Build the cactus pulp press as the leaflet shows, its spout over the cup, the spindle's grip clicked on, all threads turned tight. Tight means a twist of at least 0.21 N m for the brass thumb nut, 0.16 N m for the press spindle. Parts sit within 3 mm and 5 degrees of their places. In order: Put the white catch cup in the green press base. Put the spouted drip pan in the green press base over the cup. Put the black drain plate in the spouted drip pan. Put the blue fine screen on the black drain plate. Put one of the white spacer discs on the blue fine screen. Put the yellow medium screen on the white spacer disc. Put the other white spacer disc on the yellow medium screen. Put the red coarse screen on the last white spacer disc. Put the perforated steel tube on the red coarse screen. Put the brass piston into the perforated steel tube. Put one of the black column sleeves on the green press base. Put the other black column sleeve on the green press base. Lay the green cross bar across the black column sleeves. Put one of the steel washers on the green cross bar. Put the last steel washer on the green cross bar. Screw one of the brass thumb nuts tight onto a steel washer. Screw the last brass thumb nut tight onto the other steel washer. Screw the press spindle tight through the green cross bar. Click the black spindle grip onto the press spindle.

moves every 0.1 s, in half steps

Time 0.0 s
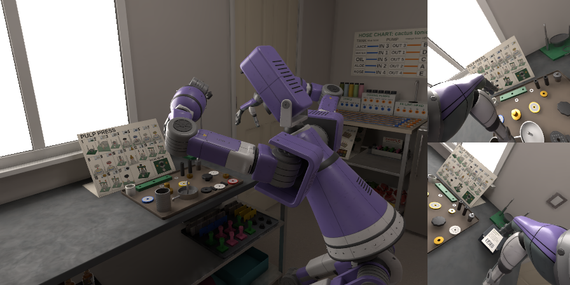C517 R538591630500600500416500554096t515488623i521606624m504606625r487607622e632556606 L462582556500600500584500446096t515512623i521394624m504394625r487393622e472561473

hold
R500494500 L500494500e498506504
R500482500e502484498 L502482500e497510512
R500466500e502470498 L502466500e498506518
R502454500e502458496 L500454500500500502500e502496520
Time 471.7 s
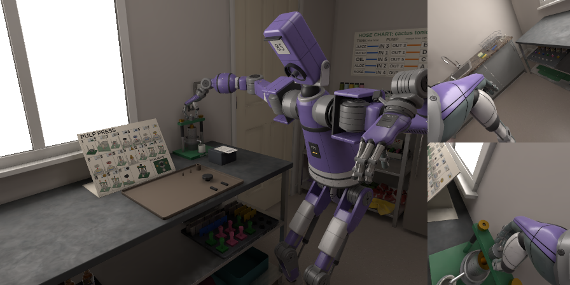C517 R462594702499600500402500520031t512523624i523570625m506569625r490540563e553546669 L591571420500600500584500555096t515512623i521394624m504394625r487393622e676553455

Rm501497501r500500506
Ri500496500m500496500
Rt501504500i500499500m500499500
Rt502518496i499493498m499493497r500500498
Rt504533489i498485495m499486494r500500497
Rt505543480i497478492m499479490
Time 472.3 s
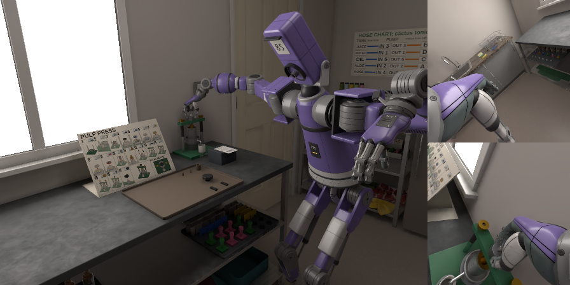C517 R462595702500600500402500520024t515527624i523567625m506566625r490540565e553546669 L591571420500600500584500555096t515512623i521394624m504394625r487393622e676553455

Rt505541480r500500497
Rt505542479i497476491m500478490r500500497
R500498500500504500500
R500500500500530500500r500500497
R500500500500558498500m497477489
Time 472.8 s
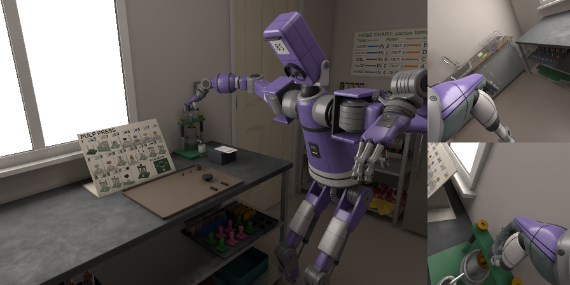C517 R462594702500600500404500528023t515528624i524566625m509566625r490540560e554544669 L591570420500600500584500555096t515512623i521394624m504394625r487393622e676553455

R500500500500572498500e495466492
R500500502500576500500t510542479r500501497
R502498504500578502500
R505498506500576500500t517541479m501476488
R505498506502550500500r500501499
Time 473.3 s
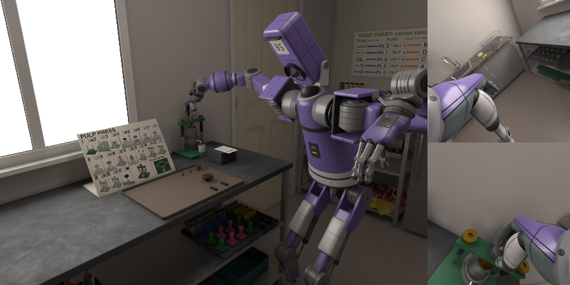C517 R461595702499600499442500581020t504529622i524563625m505566625r490541557e550537666 L591571420500600500584500555096t515512623i521394624m504394625r487393622e676553455

hold
R504498502500506498500t521541479r500502499
hold
Rt521542478
Rt518536484i496483493m497481491
R502498500500500500500t508514497i498493498m498492497
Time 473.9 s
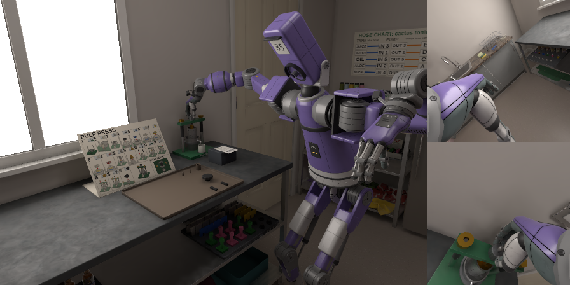C517 R462595703500600500449500586020t506529623i525564625m508565625r490543556e549537665 L591571420500600500584500555096t515512623i521394624m504394625r487393622e676553455

R502498500500498500500t500499500i500499500m501500500
Rt499499500i500501500m501501500
R500500500500494498500t499498500i500501500m501502500
R500500498498462498500t500498500i500501500m500502500
R500500498498426500500t501495500i500504500m500505500r500499501
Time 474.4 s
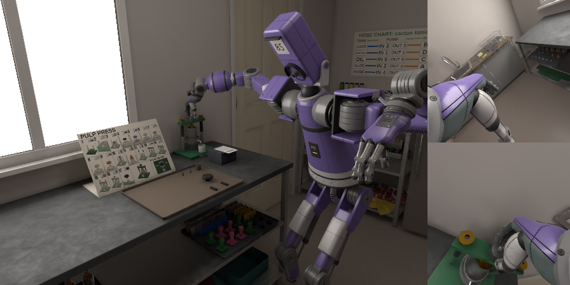C517 R462595702501600500439501579026t505526623i525567625m508568625r490543556e550537666 L591571420500600500584500555096t515512623i521394624m504394625r487393622e676553455

R502500500500412502500t506495501i499506500m499506500r500498505
R502500502500410502500t507497501i499506500m498505500r500499505
R500500500500420500500t507499501i499501500m498500500r500499505
R498500498500448500500t505501500r500499505
Rt503501500m500497500r500499505
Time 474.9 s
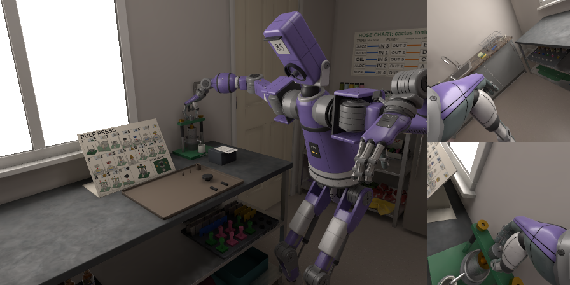C517 R462594702500600500402500521035t513522624i524572625m506572625r490541562e553545669 L591570420500600500584500555096t515512623i521394624m504394625r487393622e676553455

Rr500499504
Rt501503500i500497500m500497500
R500500502t501504500i500495500m500495500
Rm500495500
Rt500503500i500495500m500495500
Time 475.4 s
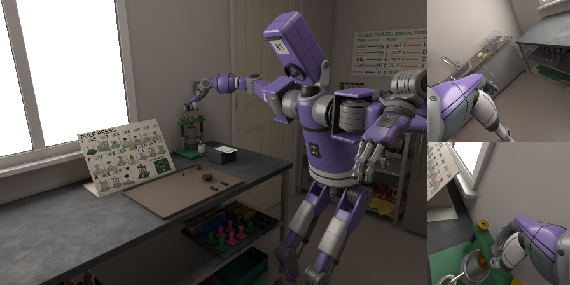C517 R462594702500600500402500520027t515525624i524567626m507567626r490540566e553545668 L591571420500600500584500555096t515512623i521394624m504394625r487393622e676553455

Rt501508498i499496499m500496498
Rt503526492i498487496m499488495r500500498
Rt505541481i497480492m499481490r500500497
Rt505543479i497478491m499479490
Rt506543479i497477491m499478490r500500497
Rr500500497
R500500500500506500500
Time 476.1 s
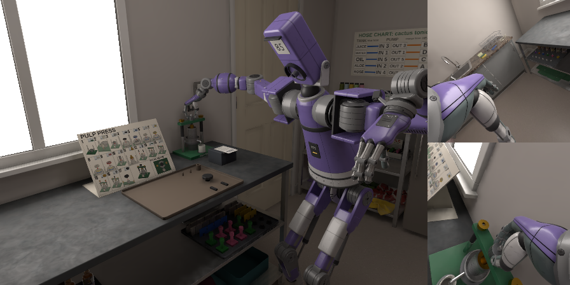C517 R462594702500600500402500521023t515528624i524566625m507566625r490540562e553545669 L591571420500600500584500555096t515512623i521394624m504394625r487393622e676553455

R500500500500534500500r500500497
R500500500500562500500
R500500500500574500500
R500500502500576500500t511542479m498477489r500501498e485468488
R502500504500578500500t516542478r500501498
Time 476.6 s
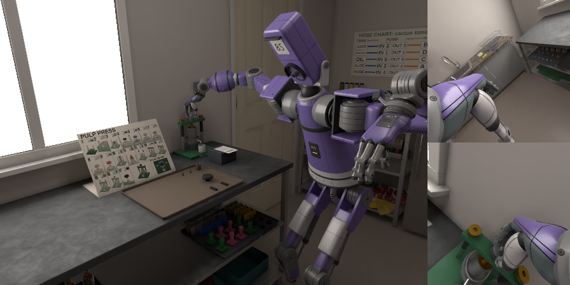C517 R462595702500600499424500565020t504529622i525562624m508567625r490541558e553537667 L591571420500600500584500555096t515512623i521394624m504394625r487393622e676553455

R505498506502570500500
R507498507502546500500t524542479i495484493m497475488r500501499
Rt526541479m498474487
hold
R502498502t525541478i495477490m506486493r500501499
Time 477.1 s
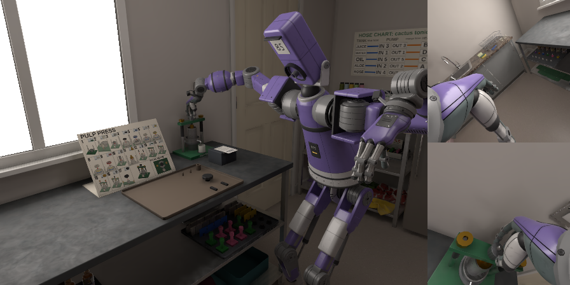C517 R463595703500600501449499586014t508531623i524566625m501554620r490542556e549536665 L591570420500600500584500555096t515512623i521394624m504394625r487393622e676553455

Rt514531487i497481493m503496498
Rt501509497i499493498m499504502r499500500
Rt494499500i501499500m496506503r500499501
Rt495498500i501500500m496506503
R492500497498500500500t497498500i501500500m498506502
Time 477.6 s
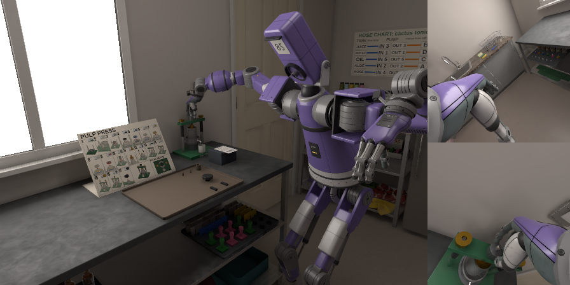C517 R463594703500600501450499586019t506529623i525568625m500558622r490542557e549536665 L591570420500600500584500555096t515512623i521394624m504394625r487393622e676553455

Rt500498499i500502499m499503500
Rt504493500i499506500m499509501r500499503
Rt509491501i499506500m503514502r500499505
Rt509492501i499504500m505514502r500499506
Rt506497501i499501500m505506501r500499506
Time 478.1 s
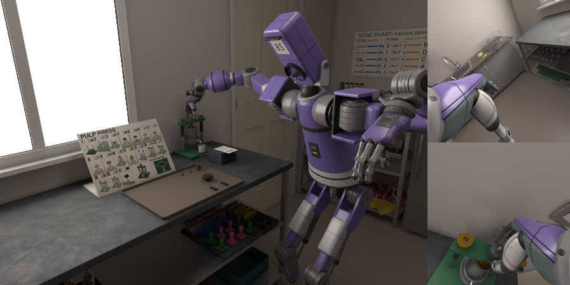C517 R462594703500600500450500586038t512520623i524573625m502573624r490541561e548536665 L591571420500600500584500555096t515512623i521394624m504394625r487393622e676553455

R500496500t502500501m504501501
R500476498t501502501r500500503
R502456496
R503442492500496500500m501499500
R504442479500490500500t500496500i500504500m501503500
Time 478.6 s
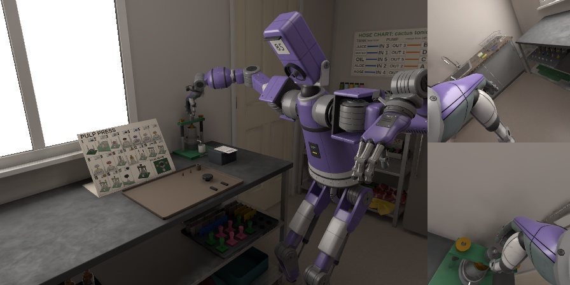C517 R462586702500600500449500586038t515520625i524573625m506574625r490540566e549534665 L591571420500600500584500555096t515512623i521394624m504394625r487393622e676553455

R508464459500480500500t500490500i500509500m501509500
R514486442500472500500t500487500i500512500m500513500
R517498430500466498500
R516500426498464498500m500505500
R516502424498464500500
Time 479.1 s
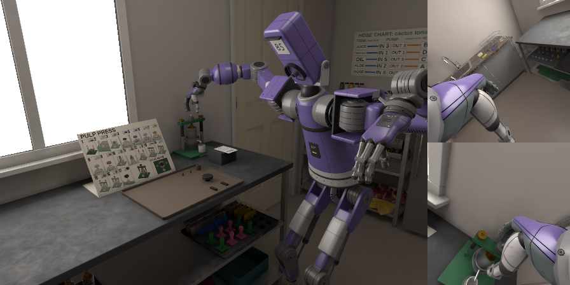C517 R466582686500600500428500570063t515508625i524586625m506586625r490540566e559529665 L591571420500600500584500555096t515512623i521394624m504394625r487393622e676553455

R516504424498464500500
R516510422498462500500
R516516422500462500500
R516524424500462500500
R516530424498462498500
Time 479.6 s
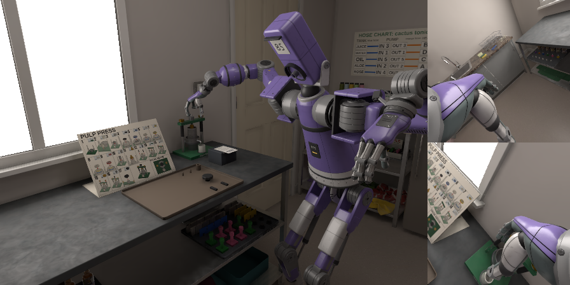C517 R470585666499600501409499542064t515507625i524586625m506586625r490540566e567528666 L591571420500600500584500555096t515512623i521394624m504394625r487393622e676553455

R516538422498462498500
R518542424498464500500
R518544424500464500500
R516546424500462500500e497518506
R516548422498462498500e491520507
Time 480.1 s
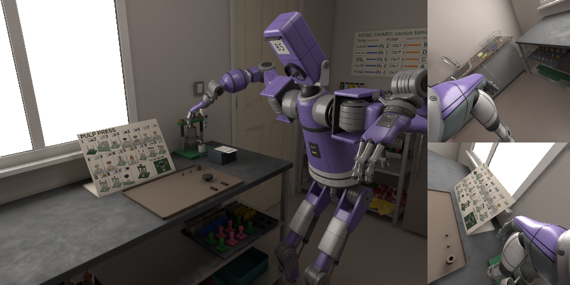C517 R475596646500600501400500509064t515507625i524586625m506586625r490540566e569531667 L591571420500600500584500555096t515512623i521394624m504394625r487393622e676553455

R516548422498462498500e486518505
R516546422500464500500
R516544424500464500500
R518546424498464500500
R518546422498462500500
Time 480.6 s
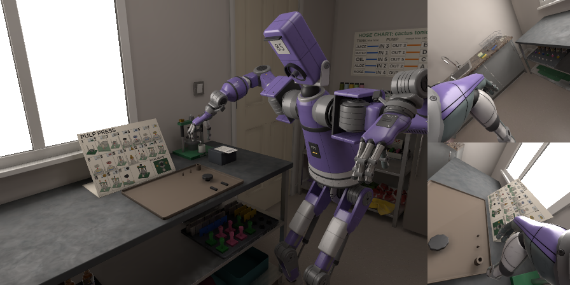C517 R479608625500600500403500475064t515507625i524586625m506586625r490540566e563535668 L591571420500600500584500555096t515512623i521394624m504394625r487393622e676553455

R516546424500464500500
R516546424500464500500
R518546422500462500500
R516546426500464500500
R515544430500466498500
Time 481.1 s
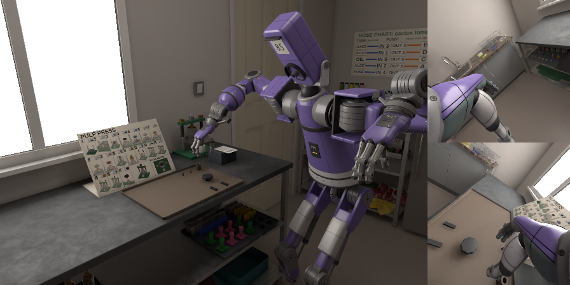C517 R484620604500600500417500444064t515507625i524586625m506586625r490540566e551542667 L591571420500600500584500555096t515512623i521394624m504394625r487393622e676553455

R514538436498470500500
R511528449498476500500
R510524461500480500500
R505516475500486500500
R504510483500492500500
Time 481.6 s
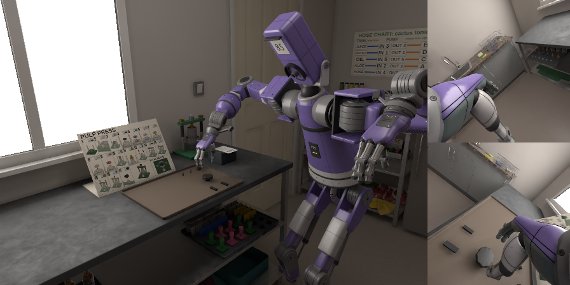C517 R486628592500600500431500427064t515507625i524586625m506586625r490540566e542548665 L591571420500600500584500555096t515512623i521394624m504394625r487393622e676553455

hold
hold
hold
hold
hold
R500516500
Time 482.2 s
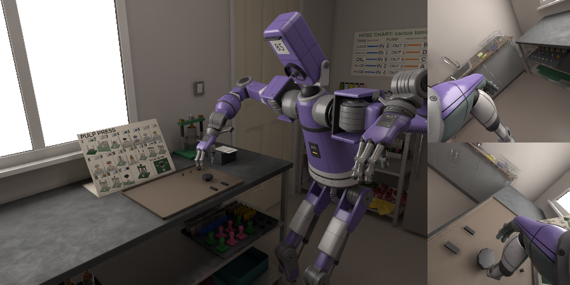C517 R487629591500600500432500427064t515507625i524586625m506586625r490540566e541549665 L591571420500600500584500555096t515512623i521394624m504394625r487393622e676553455

R500534500
R500546500
R500550500
R500542500
R500534500
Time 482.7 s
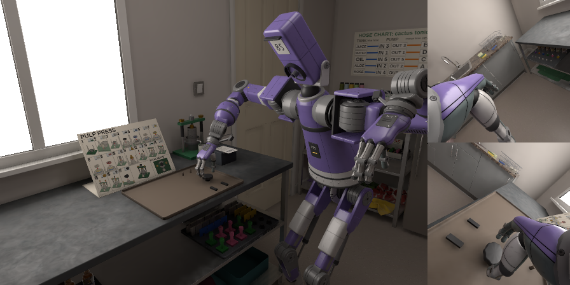C517 R487640591500600500432500427064t515507625i524586625m506586625r490540566e537553663 L591571420500600500584500555096t515512623i521394624m504394625r487393622e676553455

R500524500
R500516500
hold
R500502500
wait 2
Rt500505500i500495500m500495500
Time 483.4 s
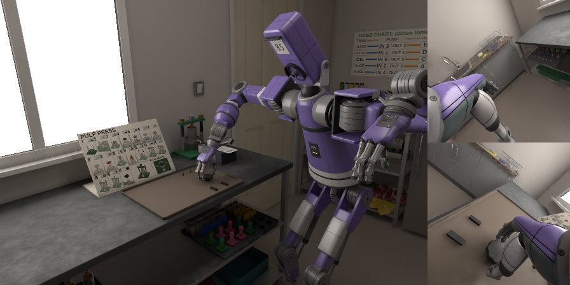C517 R487643591500600500432500427064t515507625i524586625m506586625r490540566e536555663 L591571420500600500584500555096t515512623i521394624m504394625r487393622e676553455

hold
Rt500505500i500495500m500495500
Rt500504500i500495500m500495500
Rt500504500i500495500m500495500
Rt500504500i500495500m500495500
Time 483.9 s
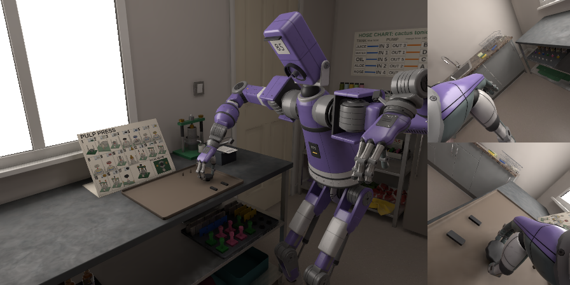C517 R487643591500600500432500427050t515514625i524578625m506579625r490540566e536555663 L591571420500600500584500555096t515512623i521394624m504394625r487393622e676553455

Rt500504500i500495500m500495500
Rt501500500i500500501m500499500
Rt501518497i499493499m500492498r500500499
Rt503536490i498484496m499484494r500500497
Rt504547482i498476493m499477491
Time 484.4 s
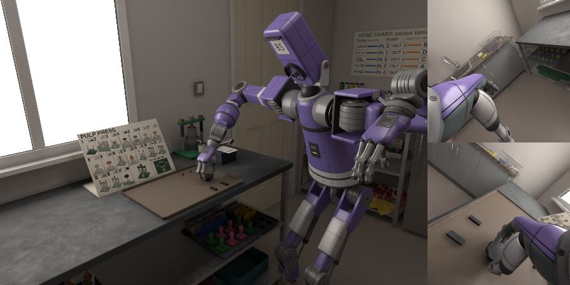C517 R487643591500600500432500427045t515516624i524576625m506576625r490540565e536555663 L591571420500600500584500555096t515512623i521394624m504394625r487393622e676553455

Rt505545483r500500497
Rt505546482i498474493m500475491r500500497
hold
Rr500500497
hold
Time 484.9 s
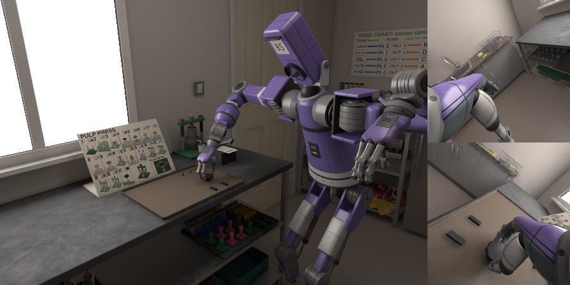C517 R487643591500600500432500427043t515517624i525575625m507575625r490541560e536555663 L591571420500600500584500555096t515512623i521394624m504394625r487393622e676553455

Rt505547481i496475493m499476491r500501497
R500490500
R500474500
R500460500r500501498
R500452500e519484508
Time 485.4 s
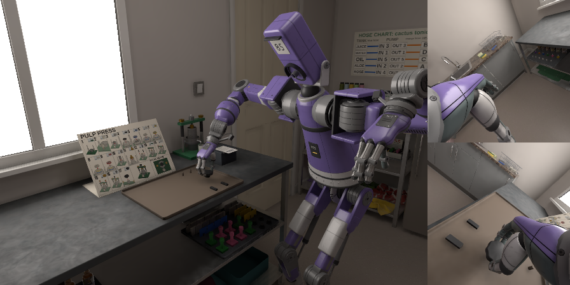C517 R487637591500600500432500427043t515517624i524575625m507575625r490542557e538553663 L591571420500600500584500555096t515512623i521394624m504394625r487393622e676553455

R500448500e521486508
R500446500
R500454500
R500470500
R500484500
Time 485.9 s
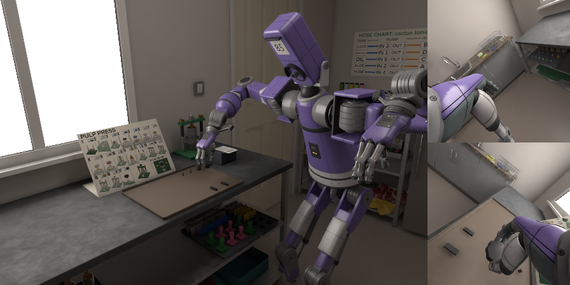C517 R487626591500600500432500427043t515517624i524575625m507575625r490542556e542549665 L591570420500600500584500555096t515512623i521394624m504394625r487393622e675553455

R500494500
hold
hold
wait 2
R494492521500506500500
R490482543500512500500
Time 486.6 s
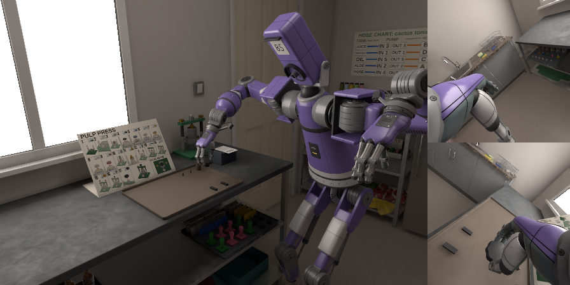C517 R486624594500600500430500429043t515517624i524575625m507575625r490542556e544548666 L591571420500600500584500555096t515512623i521394624m504394625r487393622e675553455

R487470566500518500500
R482462580500524500500
R477456593500528500500e557462510
R478454597500528500500e557470508
R478454599500528500500
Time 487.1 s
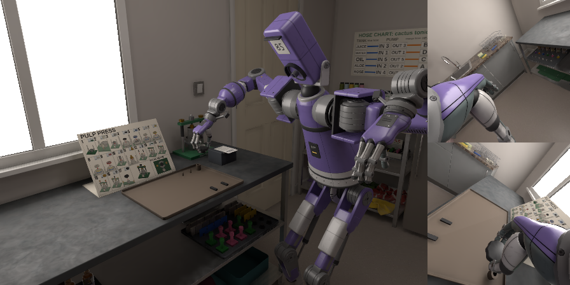C517 R481614617500600500416500446043t515517624i524575625m507575625r490542556e557538668 L591571420500600500584500555096t515512623i521394624m504394625r487393622e676553455

R478456601500530500500
R478456597500528500500t507547481m499476492r500501500
R478454599500528500500
R480456597500528500500
R478454599502530500500
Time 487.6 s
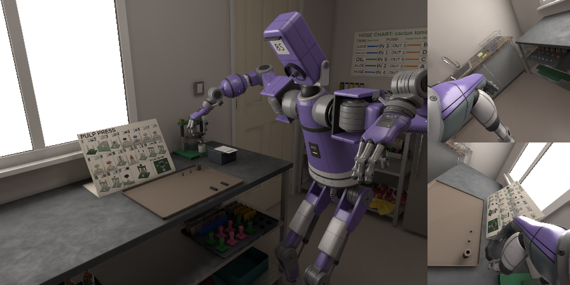C517 R475602643500600499405500470043t517517624i524575625m507575625r490543556e567534668 L591571420500600500584500555096t515512623i521394624m504394625r487393622e676553455

R478454599502530500500
R478454599500530500500
R478456597500528500500
R478456597502528500500
R478456597502528500500
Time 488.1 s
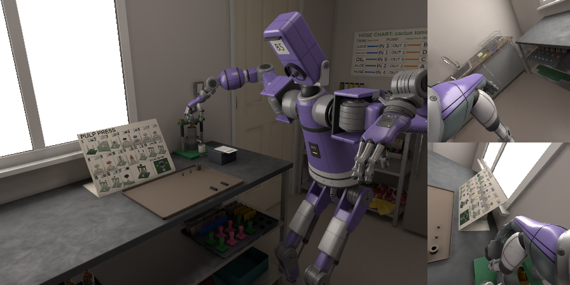C517 R469590669500600500400500497043t517517625i524575625m507575625r490543556e567533668 L591571420500600500584500555096t515512623i521394624m504394625r487393622e676553455

R478456599500530500500t503547481
R478456599500530500500
R478456597502528500500
R479458589502526500500
R482466580502524500500
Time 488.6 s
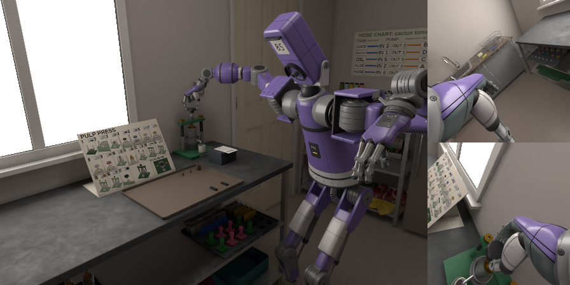C517 R464578694500600499402501522043t515517624i524575625m507575625r490543556e559534667 L591571420500600500584500555096t515512623i521394624m504394625r487393622e676553455

R486488564502518502500
R489510545502514502500
R493518527
R497518510
hold
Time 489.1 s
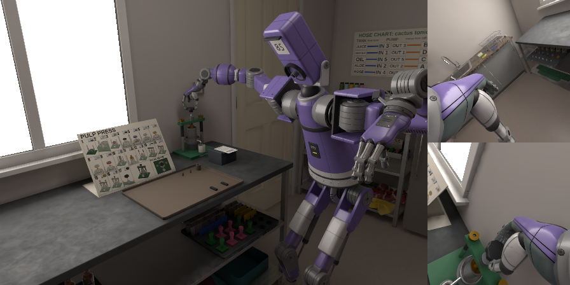C517 R462581703500600499405500530043t515517624i524575625m507575625r490543556e553537666 L591571420500600500584500555096t515512623i521394624m504394625r487393622e676553455

R500504498
hold
hold
hold
R500506500
R502514498
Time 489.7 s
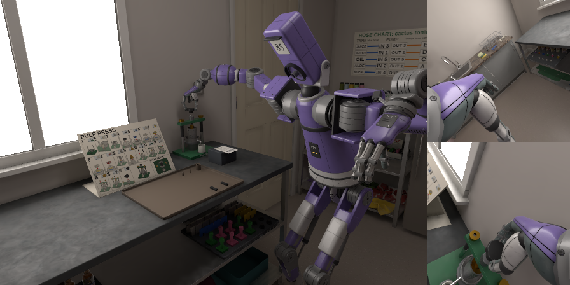C517 R462582702500600500405500530043t515517624i524575625m507575625r490543556e553537667 L591571420500600500584500555096t515512623i521394624m504394625r487393622e676553455

R502516498
R500514500
R500510500
R500508500
R500504500
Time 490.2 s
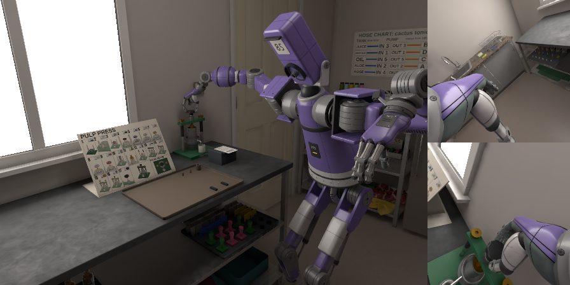C517 R462585702500600500405500530043t515517624i524575625m507575625r490543556e553538667 L591571420500600500584500555096t515512623i521394624m504394625r487393622e676553455

hold
hold
R500510498
R500518498
R500520500
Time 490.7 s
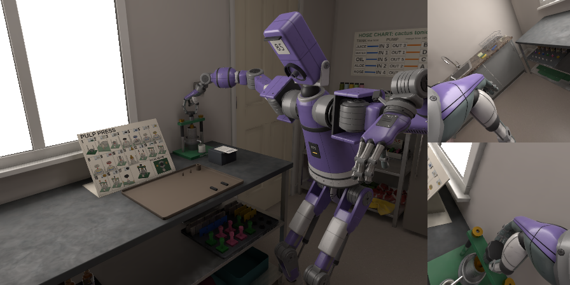C517 R462587702500600500405500530043t514517624i524575625m506576625r490543556e554538667 L591571420500600500584500555096t515512623i521394624m504394625r487393622e676553455

R500516500
R500520500
R500524500
R500526500
R498524498500500496500
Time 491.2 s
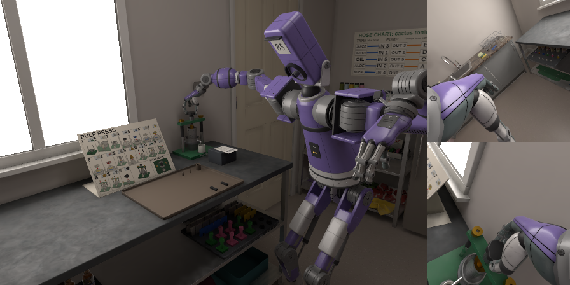C517 R462587702498600500405499530043t514517624i524575625m506576625r490543556e554539667 L591571420500600500584500555096t515512623i521394624m504394625r487393622e676553455

hold
hold
R500512498
R500504498
R500498500
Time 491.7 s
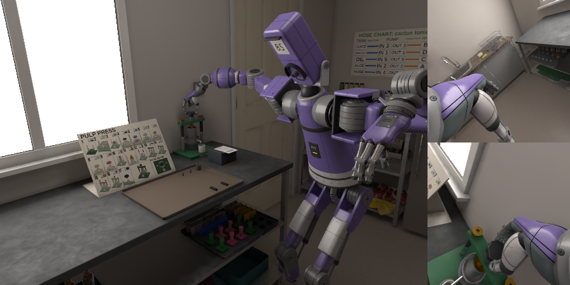C517 R462587702500600500405500530043t514517624i524575625m506576625r490543556e553538667 L591571420500600500584500555096t515512623i521394624m504394625r487393622e676553455

R500494498
R500494498
hold
hold
R500496498
R500498498
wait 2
R500500498t502525494i498487497m500487496
Rt500501500i500499500m500499500
Rt500499500i500501500m500501500
Rt500499500i500502500m500501500
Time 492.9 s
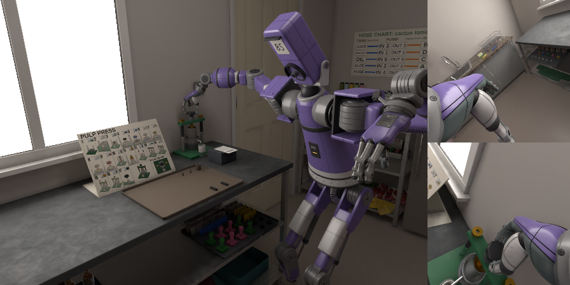C517 R462587702500600500405500530047t514515624i524576625m506577626r490543556e553538667 L591570420500600500584500555096t515512623i521394624m504394625r487393622e676553455

Rt500499500i500502500m500502500
R502500500t501498500i500502500m500502500
Rt501492499i500507500m500508499r500498504
Rt501493500i500508500m500511499r500499505
Rt501496500i500505500m500507500r500499505
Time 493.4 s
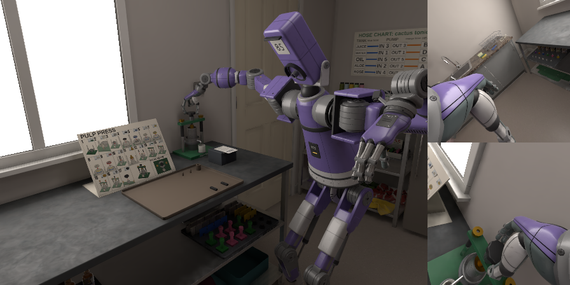C517 R462587702500600500405500530063t514508624i524584626m506587625r490542560e553538667 L591571420500600500584500555096t515512623i521394624m504394625r487393622e676553455

Rm500501500r500499505
R500490500t500502500m500497500r500499505
R500472500m500497500r500499504
R506452495t500501500
R516434484
